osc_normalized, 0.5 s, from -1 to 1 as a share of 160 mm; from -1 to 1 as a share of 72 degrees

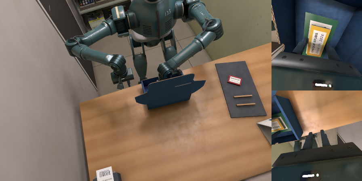R 430 -259 122, 0 0 -100, 3 -100 0, 26. L 469 -44 32, 0 0 -100, 100 2 0, 66. Base. Camera 960 -185 971, -49 -3 -87, 18 98 -13

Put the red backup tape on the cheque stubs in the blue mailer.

[0.000, 0.000, 0.000, 0.000, 0.000, 0.000, 0.52, 0.000, 0.000, 0.186, 0.000, 0.000, 0.000, -0.20, 0.000, 0.000, 0.000]
